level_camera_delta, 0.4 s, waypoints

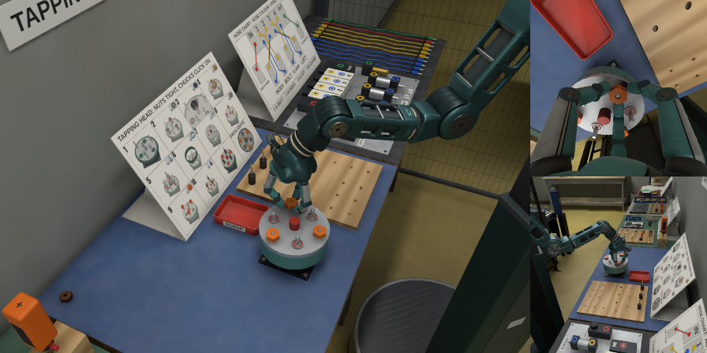R 55 749 728, 0 100 0, 100 0 2, 30, tips 0 -23 153, 21 12 153, -20 12 153. Base. Camera 846, 0 68 73, 100 1 0

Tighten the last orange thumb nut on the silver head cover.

R500501500500535499480t500511495i488493494m513492494 B500500500
